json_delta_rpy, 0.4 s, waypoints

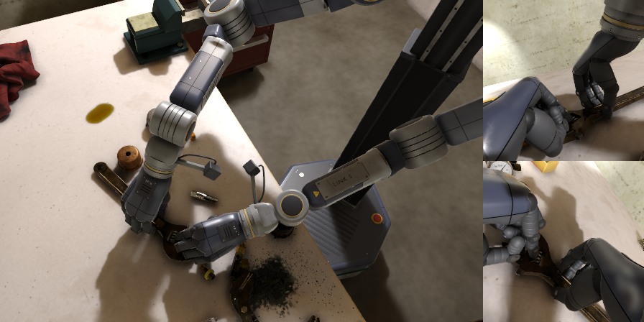R 615 -341 15, 1 -1 -100, 100 6 1, 20, tips 15 26 124, 22 63 126, 3 60 125, -13 56 121, -28 57 109. L 617 -272 26, 33 -62 -71, -81 21 -55, 0, tips 21 -44 80, 17 -46 124, 6 -44 75, -10 -40 66, -23 -39 59. Camera 796 -78 773, -47 -22 -86, -54 84 8

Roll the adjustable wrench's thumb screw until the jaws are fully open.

{"right": {"position": {"x": -0.3, "y": 2.0, "z": -4.3}, "rotation": {"roll": 0.4, "pitch": 0.3, "yaw": 0.4}, "grip": 0.05, "thumb": {"thumb_x": 0.8, "thumb_y": 37.0, "thumb_z": -15.5}, "index": {"index_x": -2.1, "index_y": -23.1, "index_z": -9.4}, "middle": {"middle_x": 0.7, "middle_y": -8.2, "middle_z": -3.5}, "ring": {"ring_x": 0.9, "ring_y": -6.5, "ring_z": -2.6}}, "left": {"position": {"x": -2.4, "y": -19.2, "z": -3.1}, "rotation": {"roll": 1.1, "pitch": 0.8, "yaw": -0.4}, "thumb": {"thumb_x": 0.1, "thumb_y": -0.7, "thumb_z": 0.7}, "index": {"index_x": -0.4, "index_y": -1.4, "index_z": 0.8}, "middle": {"middle_x": 0.0, "middle_y": 0.0, "middle_z": -0.1}, "ring": {"ring_x": 0.0, "ring_y": 0.0, "ring_z": -0.1}, "little": {"little_x": 0.2, "little_y": 0.3, "little_z": -0.1}}}
